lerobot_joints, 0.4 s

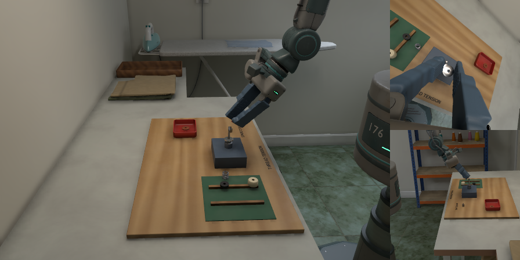R joints 14 36 133 1 -28 162, 556 -133 132, 61 -16 -77, -1 -98 19, 23. Torso joints 253. Camera 873 569 472, -26 -86 -45, -96 29 -1
{"j1.pos": 14.2, "j2.pos": 35.8, "j3.pos": 132.7, "j4.pos": 0.6, "j5.pos": -27.9, "j6.pos": 162.0, "grip.pos": 26, "t1.pos": 252.6}

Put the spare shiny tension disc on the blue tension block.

{"j1.pos": 13.7, "j2.pos": 36.5, "j3.pos": 132.5, "j4.pos": -0.4, "j5.pos": -28.4, "j6.pos": 162.9, "grip.pos": 22, "t1.pos": 252.6}
